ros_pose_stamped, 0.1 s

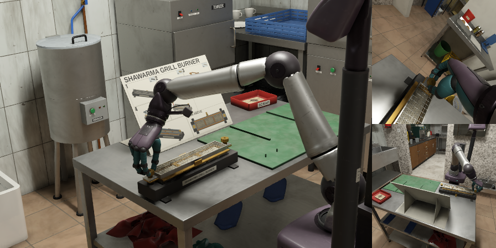R 497 328 91, 0 -1 -100, -25 97 -1, 18, tips 13 29 124, 24 62 125, 6 62 125, -10 40 60, -21 40 54. Base. Camera -673 1020 751, 76 -54 -36, -59 -80 -5
pose: {position: {x: 0.4972, y: 0.3279, z: 0.0915}, orientation: {x: -0.128, y: 0.992, z: -0.005, w: 0.000}}
gripper: {position: 0.0175}
thumb: {thumb_x: 0.0134, thumb_y: 0.0290, thumb_z: 0.1239}
index: {index_x: 0.0239, index_y: 0.0616, index_z: 0.1248}
middle: {middle_x: 0.0062, middle_y: 0.0616, middle_z: 0.1247}
ring: {ring_x: -0.0096, ring_y: 0.0401, ring_z: 0.0597}
little: {little_x: -0.0212, little_y: 0.0395, little_z: 0.0541}
base: {forward: 0.0000, left: 0.0000, turn_left: 0.000}

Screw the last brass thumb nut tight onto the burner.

pose: {position: {x: 0.4968, y: 0.3271, z: 0.0917}, orientation: {x: 0.189, y: 0.982, z: -0.003, w: 0.002}}
gripper: {position: 0.0025}
thumb: {thumb_x: 0.0168, thumb_y: 0.0489, thumb_z: 0.1177}
index: {index_x: 0.0227, index_y: 0.0533, index_z: 0.1224}
middle: {middle_x: 0.0056, middle_y: 0.0517, middle_z: 0.1207}
ring: {ring_x: -0.0097, ring_y: 0.0407, ring_z: 0.0580}
little: {little_x: -0.0210, little_y: 0.0400, little_z: 0.0531}
